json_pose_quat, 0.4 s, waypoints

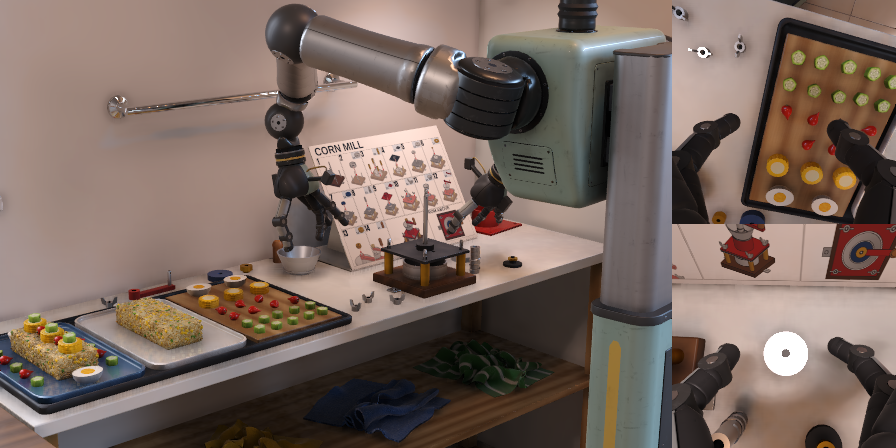R 541 -371 86, 59 0 -81, 0 -100 0, 74, tips 0 -47 145, 23 103 129, 0 45 147, -23 102 130. L 558 142 156, -19 -2 -98, -5 100 -1, 73, tips 0 46 145, 23 -102 129, 0 -45 146, -23 -103 129. Base. Camera -925 1640 748, 66 -71 -26, -73 -68 0
{"right": {"position": [0.541, -0.371, 0.086], "rotation": [0.001, 0.950, 0.001, 0.312], "gripper": 0.074, "thumb": [0.000, -0.047, 0.145], "index": [0.023, 0.103, 0.129], "middle": [0.000, 0.045, 0.147], "ring": [-0.023, 0.102, 0.130]}, "left": {"position": [0.558, 0.142, 0.156], "rotation": [0.097, 0.026, -0.995, 0.009], "gripper": 0.073, "thumb": [0.000, 0.046, 0.145], "index": [0.023, -0.102, 0.129], "middle": [0.000, -0.045, 0.146], "ring": [-0.023, -0.103, 0.129]}, "base": [0.000, 0.000, 0.000]}

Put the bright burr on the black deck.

{"right": {"position": [0.541, -0.371, 0.017], "rotation": [0.004, 0.950, 0.002, 0.314], "index": [0.023, 0.102, 0.129], "ring": [-0.023, 0.103, 0.129]}, "left": {"index": [0.023, -0.102, 0.130], "middle": [0.000, -0.044, 0.146]}}
